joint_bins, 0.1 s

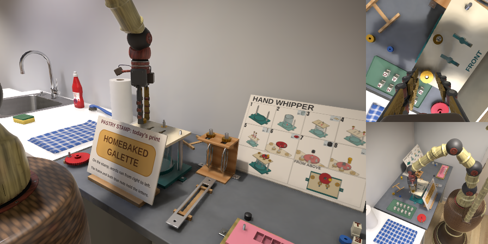R joints -9 7 32 97 0 44 68, 545 81 176, -1 -1 -100, -85 -52 1, 41. Torso joints 339. Base. Camera -62 -515 448, 78 53 -33, 57 -82 3

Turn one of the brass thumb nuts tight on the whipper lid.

128 128 128 128 128 127 109 41 128 128 128 128
